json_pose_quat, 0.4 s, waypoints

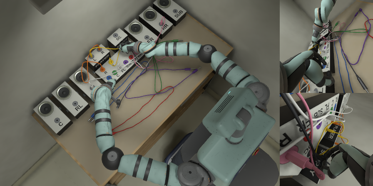R 814 -111 93, 79 -35 -50, 40 92 0, 0, tips 15 32 91, 17 45 92, 6 38 53. L 652 130 112, 0 0 -100, -51 86 -1, 12, tips 14 -22 90, 14 -57 91, 5 -37 62. Base. Camera 216 390 1421, 23 -25 -94, -73 -68 0
{"right": {"position": [0.814, -0.111, 0.093], "rotation": [0.490, 0.177, 0.848, -0.102], "gripper": 0.000, "thumb": [0.015, 0.032, 0.091], "index": [0.017, 0.045, 0.092], "middle": [0.006, 0.038, 0.053]}, "left": {"position": [0.652, 0.130, 0.112], "rotation": [0.001, -0.264, 0.965, -0.003], "gripper": 0.012, "thumb": [0.014, -0.022, 0.090], "index": [0.014, -0.057, 0.091], "middle": [0.005, -0.037, 0.062]}, "base": [0.000, 0.000, 0.000]}

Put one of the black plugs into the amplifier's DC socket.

{"right": {"position": [0.815, -0.110, 0.088], "thumb": [0.015, 0.040, 0.086], "index": [0.018, 0.037, 0.087]}, "left": {"gripper": 0.013, "middle": [0.005, -0.037, 0.063]}}
